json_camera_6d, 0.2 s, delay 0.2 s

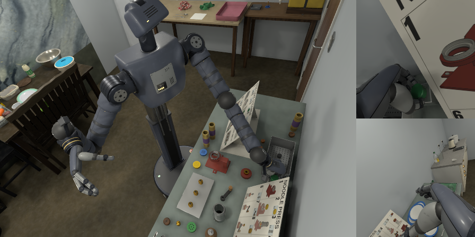R -244 180 672, 93 36 8, -23 75 -63, 96, tips 15 -12 123, 21 106 124, 4 106 125, -13 107 122, -28 104 102. L 499 305 1065, 16 65 74, -98 2 19, 20, tips 16 -22 124, 15 -71 126, 6 -43 74, -10 -40 66, -22 -39 59. Base. Camera 1963, -15 -65 -74
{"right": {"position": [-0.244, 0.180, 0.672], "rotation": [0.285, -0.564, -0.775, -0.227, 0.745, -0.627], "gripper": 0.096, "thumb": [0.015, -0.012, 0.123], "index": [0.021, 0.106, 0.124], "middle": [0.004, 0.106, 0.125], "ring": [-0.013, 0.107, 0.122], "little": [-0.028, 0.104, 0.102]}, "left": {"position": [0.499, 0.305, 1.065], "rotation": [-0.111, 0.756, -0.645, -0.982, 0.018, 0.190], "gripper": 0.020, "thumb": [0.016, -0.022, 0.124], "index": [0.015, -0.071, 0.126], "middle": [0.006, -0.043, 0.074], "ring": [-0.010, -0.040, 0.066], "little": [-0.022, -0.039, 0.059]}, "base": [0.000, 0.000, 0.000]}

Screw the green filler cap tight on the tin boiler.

{"right": {"position": [-0.245, 0.181, 0.672], "rotation": [0.285, -0.564, -0.775, -0.227, 0.746, -0.626], "gripper": 0.096, "thumb": [0.015, -0.012, 0.123], "index": [0.021, 0.106, 0.124], "middle": [0.004, 0.106, 0.125], "ring": [-0.013, 0.107, 0.122], "little": [-0.028, 0.104, 0.102]}, "left": {"position": [0.499, 0.306, 1.065], "rotation": [-0.574, 0.671, -0.470, -0.805, -0.356, 0.475], "gripper": 0.004, "thumb": [0.016, -0.037, 0.121], "index": [0.017, -0.058, 0.122], "middle": [0.006, -0.043, 0.068], "ring": [-0.010, -0.040, 0.060], "little": [-0.020, -0.040, 0.055]}, "base": [0.000, 0.000, 0.000]}
